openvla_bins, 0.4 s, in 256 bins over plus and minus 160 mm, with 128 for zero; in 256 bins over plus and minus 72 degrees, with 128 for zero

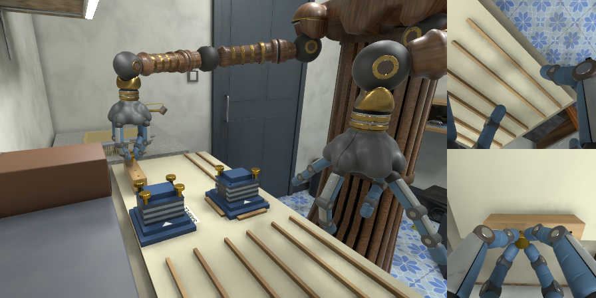R -309 15 853, -6 95 31, -27 28 -92, 19, tips 0 -18 179, 19 0 180, -1 21 179, -19 0 178. L 250 135 500, -2 95 31, 87 -13 47, 88, tips 0 54 179, 146 0 158, 0 -54 179, -146 0 157. Camera 391, 2 -95 -31

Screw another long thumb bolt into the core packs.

130 104 120 128 128 128 5 128 128 128 128 128 128 128 128 128 128 128 128 128 128 128 128 128 128 115 128 128 128 128 128 128 128 128 128 128 128 128
